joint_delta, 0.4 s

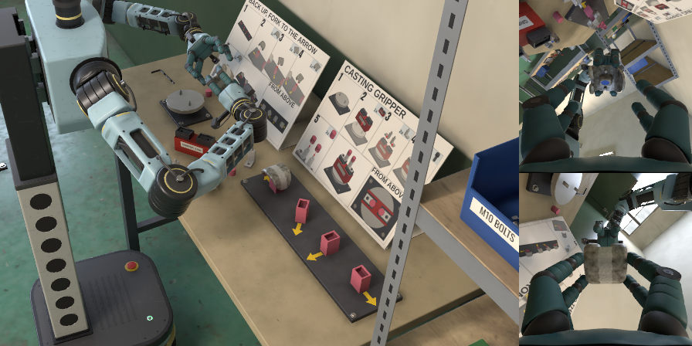R joints 29 64 -41 113 -28 52 53, 411 -85 1089, -1 100 -4, -64 2 77, 51, tips 19 -34 130, 19 34 131, -19 33 131, -19 -32 131. L joints 40 53 -54 116 -38 39 -29, 410 -6 1090, 0 -100 -2, 77 -2 64, 82, tips 19 49 131, 19 -49 131, -19 -49 131, -19 48 131. Torso joints 724. Base. Camera -111 -1570 2116, 30 70 -65, 93 -37 3

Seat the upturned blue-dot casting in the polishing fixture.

R586599504460418618575485t500523494i500463487m500464487r500536487 L630674492501438667692499t500501500i500500500m500500500r500500500 B500500500
